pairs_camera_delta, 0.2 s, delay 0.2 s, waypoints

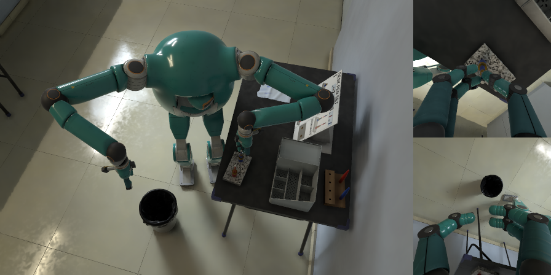R -323 175 1464, 2 52 85, -22 -83 51, 21, tips 0 -20 129, 12 19 130, -12 18 130. L 159 56 1531, 3 52 85, 33 80 -50, 3, tips 0 8 144, 12 -16 146, -12 -8 146. Base. Camera 2178, -2 -52 -85

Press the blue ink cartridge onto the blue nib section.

R: position x=+0 y=+1 z=+0 thumb thumb_x=+0 thumb_y=+0 thumb_z=+0 index index_x=+0 index_y=+0 index_z=+0 middle middle_x=+0 middle_y=+0 middle_z=+0 | L: position x=+0 y=+0 z=+0 grip=+5 thumb thumb_x=+0 thumb_y=+3 thumb_z=+0 index index_x=+0 index_y=-3 index_z=+0 middle middle_x=+0 middle_y=-3 middle_z=+0 | base forward=-1 left=+0 turn_left=+0.0
